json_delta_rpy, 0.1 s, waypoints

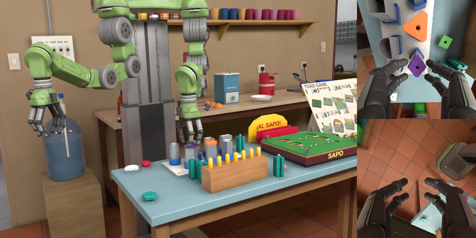R 310 -525 1001, 0 0 -100, -58 82 0, 34, tips 19 -25 146, 18 25 146, -18 25 146, -18 -25 146. L 434 -43 914, 0 0 -100, 100 -5 0, 36, tips 18 27 146, 18 -26 146, -18 -26 146, -18 26 146. Base. Camera 1460 -588 1236, -88 43 -20, 45 89 -5

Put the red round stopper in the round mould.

{"right": {"position": {"x": -0.1, "y": -0.1, "z": -0.2}, "rotation": {"roll": 0.0, "pitch": 0.2, "yaw": 0.0}, "thumb": {"thumb_x": 0.0, "thumb_y": -0.1, "thumb_z": 0.0}, "index": {"index_x": 0.0, "index_y": 0.1, "index_z": -0.1}, "middle": {"middle_x": 0.0, "middle_y": -0.2, "middle_z": -0.1}, "ring": {"ring_x": 0.0, "ring_y": -0.1, "ring_z": -0.1}}, "left": {"position": {"x": -10.5, "y": -10.1, "z": 9.2}, "rotation": {"roll": 0.3, "pitch": 0.1, "yaw": 0.5}, "grip": 0.33, "thumb": {"thumb_x": 0.0, "thumb_y": 2.6, "thumb_z": 0.0}, "index": {"index_x": 0.0, "index_y": -2.7, "index_z": 0.0}, "middle": {"middle_x": 0.0, "middle_y": -2.6, "middle_z": 0.0}, "ring": {"ring_x": 0.0, "ring_y": 2.7, "ring_z": 0.0}}, "base": {"forward": -0.5, "left": -0.3, "turn_left": 0.0}}
